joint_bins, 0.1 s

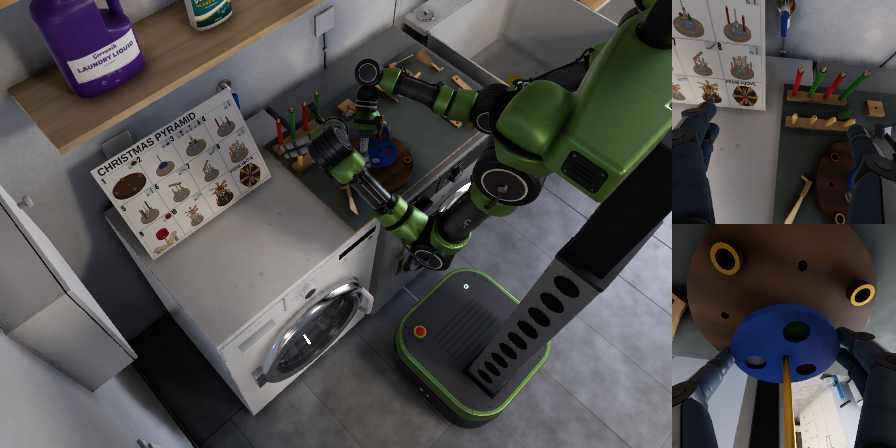R joints -24 33 63 43 -105 111, 521 64 934, -30 -11 -95, 33 -94 0, 98, tips 0 -57 146, 12 57 147, -12 59 147. L joints 19 7 123 52 -96 76, 589 269 1104, 71 0 -71, 0 -100 0, 126, tips 0 75 145, 12 -74 147, -12 -74 147. Torso joints 699. Base. Camera -115 857 2198, 36 -36 -86, -69 -72 1

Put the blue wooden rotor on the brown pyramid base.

128 128 128 128 128 128 169 128 128 128 128 128 128 128 128 128 128 128 128 128 128 128 255 128 128 128 128 128 128 128 128 128 128 128 128 128
